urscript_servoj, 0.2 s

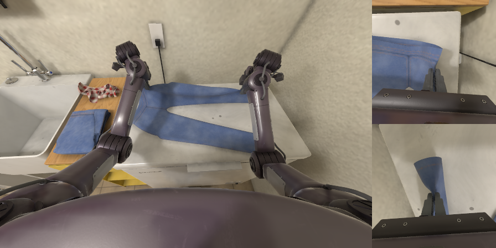R joints 33 11 -7 95 32 -109 70, 617 -287 957, 36 -4 -93, -93 12 -36, 4. L joints 44 4 -15 79 43 -109 53, 655 205 953, 28 -4 -96, 95 -13 28, 4. Torso joints 691. Base. Head 0 56. Camera 128 0 1390, 55 0 -83, 0 -100 0
servoj([0.5774, 0.1960, -0.1190, 1.6565, 0.5655, -1.8938, 1.2247]) # right
rq_move(245) # right
servoj([0.7703, 0.0781, -0.2661, 1.3722, 0.7533, -1.9060, 0.9247]) # left
rq_move(246) # left
set_torso([0.691])
set_base([0.000, 0.000, 0.0000])
set_head([0.0000, 0.9779])

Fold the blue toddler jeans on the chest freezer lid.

servoj([0.5002, 0.2085, -0.1076, 1.8008, 0.5311, -1.8957, 1.2716]) # right
rq_move(246) # right
servoj([0.7188, 0.1110, -0.2771, 1.4972, 0.7744, -1.9277, 0.9284]) # left
set_torso([0.688])
